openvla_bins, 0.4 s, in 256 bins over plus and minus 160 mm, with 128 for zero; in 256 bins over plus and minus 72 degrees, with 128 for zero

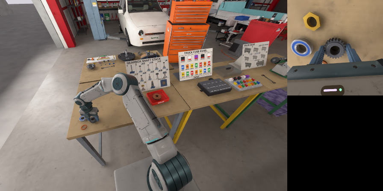R -383 181 830, -1 72 69, 100 3 -2, 57. Camera 723, 0 -72 -69

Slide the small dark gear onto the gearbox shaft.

134 108 115 128 129 128 107
